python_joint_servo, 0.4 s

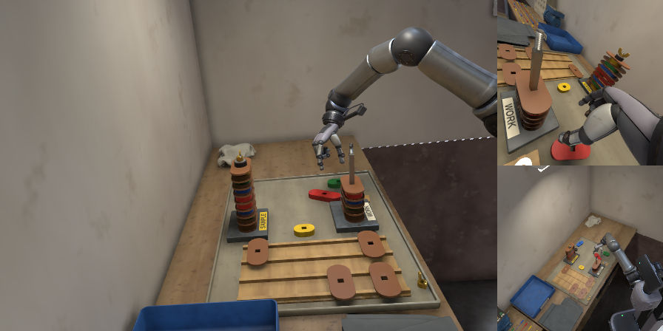R joints 149 39 -81 89 71 -77 -99, 252 -553 142, 10 35 -93, 97 -25 1, 39, tips 12 4 105, 12 75 105, 5 36 62, -8 33 55. Torso joints 736. Base. Camera 1143 164 622, -59 -72 -38, -74 66 -11
arm.servo_j([2.604, 0.673, -1.408, 1.561, 1.240, -1.337, -1.725])
arm.gripper.move(0.039)
arm.move_thumb(0.012, 0.004, 0.105)
arm.move_index(0.012, 0.075, 0.105)
arm.move_middle(0.005, 0.036, 0.062)
arm.move_ring(-0.008, 0.033, 0.055)
torso.move(0.736)
base.move(0.000, 0.000, 0.000)

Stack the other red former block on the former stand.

arm.servo_j([2.483, 0.947, -1.276, 1.128, 1.071, -1.484, -1.846])
arm.gripper.move(0.040)
arm.move_thumb(0.012, 0.003, 0.105)
arm.move_index(0.012, 0.074, 0.105)
